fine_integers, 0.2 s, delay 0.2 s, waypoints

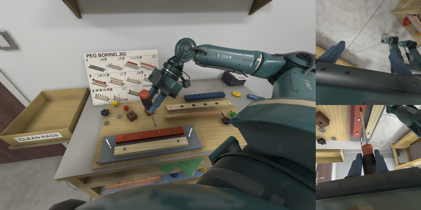R 366 -207 218, 4 64 -77, -100 3 -2, 30. L 271 514 289, 0 0 -100, 0 -100 0, 110. Base. Head -36 42. Camera 97 -49 502, 60 -44 -67, -59 -81 0
36649,-20681,21778,-17932,18303,6212,3005,27121,51383,28870,31414,3,-7,11000,0,0,0,-6261,7315

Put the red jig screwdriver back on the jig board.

30577,-29230,22817,-18801,21507,3110,42,27106,51360,28880,31416,2,-1,11000,-58,-31,-3,-6253,7312
